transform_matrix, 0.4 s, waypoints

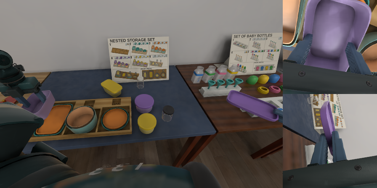R 540 -314 176, 27 96 -1, 1 0 100, 10. L 230 601 140, 1 -1 -100, 59 -81 1, 63. Base. Head 24 43. Camera 105 34 517, 67 30 -68, 41 -91 0
right matrix: -0.964 0.013 0.266 0.540 0.266 0.003 0.964 -0.314 0.012 1.000 -0.006 0.176; gripper: 0.010
left matrix: 0.806 0.591 0.006 0.230 0.591 -0.806 -0.009 0.601 -0.001 0.011 -1.000 0.140; gripper: 0.063
base: 0.000 0.000 0.000
head: 0.417 0.752

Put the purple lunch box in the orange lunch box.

right matrix: -0.964 0.013 0.265 0.540 0.265 0.002 0.964 -0.314 0.012 1.000 -0.005 0.176; gripper: 0.000
left matrix: 0.862 0.507 0.001 0.180 0.507 -0.862 0.000 0.695 0.001 0.001 -1.000 0.135; gripper: 0.073
